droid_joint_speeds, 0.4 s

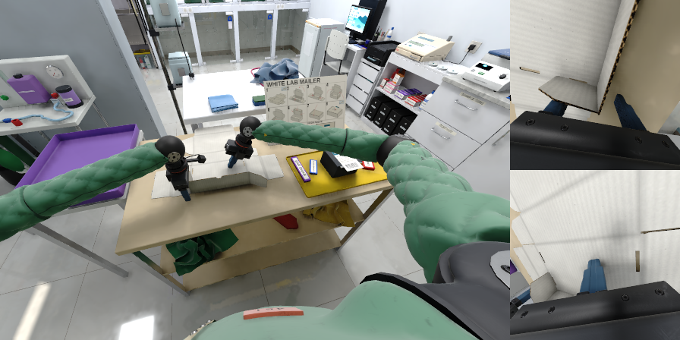R joints 62 41 -77 104 -98 65 -122, 737 -55 835, 1 46 -89, -1 -89 -46, 0. L joints 61 44 -77 119 69 -93 -19, 632 132 846, 0 0 -100, -100 1 0, 74. Torso joints 685. Base. Head -14 47. Camera 137 -19 1444, 66 -16 -74, -24 -97 0

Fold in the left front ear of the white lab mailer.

[0.00, 0.00, 0.00, 0.00, 0.00, 0.00, 0.00, 1.00, 0.00, -0.20, -0.02, -0.02, -0.03, -0.07, 0.17, 0.69, 0.000, 0.000, 0.000, 0.000, 0.00, 0.00]
